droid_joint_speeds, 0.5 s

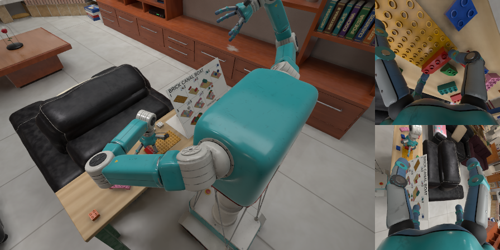R joints 37 80 24 118 -61 85 -89, 356 -307 504, 48 69 -54, 82 -58 -1, 126, tips 0 -73 123, 72 0 123, 0 72 123, -72 0 123. L joints 61 43 -72 104 -113 88 -111, 413 187 35, 0 11 -99, -100 7 0, 57, tips 0 35 123, 97 0 107, 0 -35 123, -97 0 107. Torso joints 450. Base. Camera -119 489 858, 45 -50 -74, -76 -65 -2

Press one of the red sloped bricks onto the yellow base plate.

[0.00, 0.00, 0.00, 0.00, 0.00, 0.00, 0.00, 0.00, 0.000, 0.000, 0.000, 0.000, 0.000, 0.000, 0.000, 0.000, 0.000, 0.000, 0.000, 0.000, -0.01, -0.01, -0.01, -0.02, -0.02, -0.02, -0.01, 0.66, 0.000, 0.000, 0.000, 0.000, 0.000, 0.000, 0.000, 0.000, 0.000, 0.000, 0.000, 0.000, 0.000, 0.000, 0.000, 0.000]
